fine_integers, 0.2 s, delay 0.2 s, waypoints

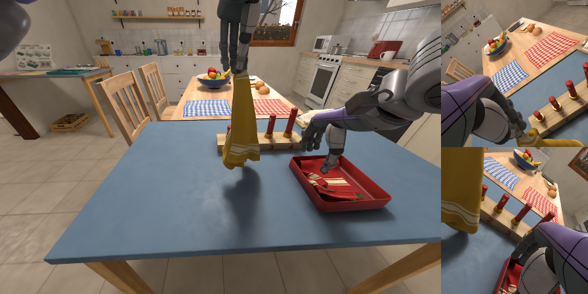R 495 -231 123, 1 0 -100, 100 0 1, 60, tips 15 9 125, 21 84 126, 4 84 126, -12 85 122. L 581 -61 296, 2 0 -100, -100 0 -2, 0, tips 13 -45 124, 24 -49 125, 4 -48 126, -13 -47 122. Base. Camera 235 -4 337, 82 -4 -57, -5 -100 0
49455,-23136,12292,22166,22183,108,6010,1465,917,12478,2088,8410,12551,390,8443,12554,-1214,8484,12183,58084,-6086,29642,-22148,22061,-191,0,1346,-4451,12383,2415,-4864,12519,412,-4751,12590,-1278,-4711,12169,0,0,0

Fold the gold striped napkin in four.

49431,-23093,12268,22017,22278,112,6039,1496,923,12461,2168,8432,12567,449,8389,12523,-1210,8504,12184,54866,-6003,26731,-22164,22076,-163,0,1676,-6122,11753,1946,-3739,12013,474,-4124,12261,-1276,-4783,12167,58,-5,0
